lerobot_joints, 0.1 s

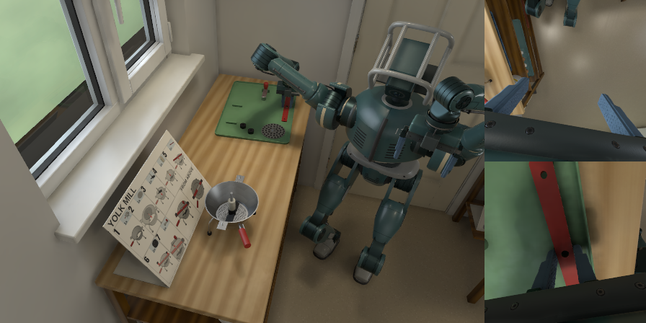R joints 151 54 58 123 73 55 -26, -133 -503 18, -2 -1 -100, -41 91 0, 26. L joints 160 22 -129 75 -30 106 -141, 386 157 401, 0 0 -100, 0 100 0, 110. Torso joints 260. Base. Camera 1208 167 1054, -59 -41 -69, -57 82 0
{"right_j1.pos": 150.6, "right_j2.pos": 54.0, "right_j3.pos": 57.5, "right_j4.pos": 123.0, "right_j5.pos": 73.2, "right_j6.pos": 55.3, "right_j7.pos": -26.1, "right_grip.pos": 23, "left_j1.pos": 160.3, "left_j2.pos": 21.7, "left_j3.pos": -128.6, "left_j4.pos": 75.4, "left_j5.pos": -30.0, "left_j6.pos": 106.3, "left_j7.pos": -140.6, "left_grip.pos": 100, "t1.pos": 260.2, "forward.pos": 0.0, "left.pos": 0.0, "turn_left.pos": 0.0}

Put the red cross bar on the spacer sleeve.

{"right_j1.pos": 150.0, "right_j2.pos": 53.1, "right_j3.pos": 56.7, "right_j4.pos": 123.1, "right_j5.pos": 72.1, "right_j6.pos": 56.5, "right_j7.pos": -25.6, "right_grip.pos": 1, "left_j1.pos": 160.3, "left_j2.pos": 21.7, "left_j3.pos": -128.6, "left_j4.pos": 75.3, "left_j5.pos": -30.0, "left_j6.pos": 106.3, "left_j7.pos": -140.6, "left_grip.pos": 100, "t1.pos": 260.2, "forward.pos": 0.0, "left.pos": 0.1, "turn_left.pos": 0.0}
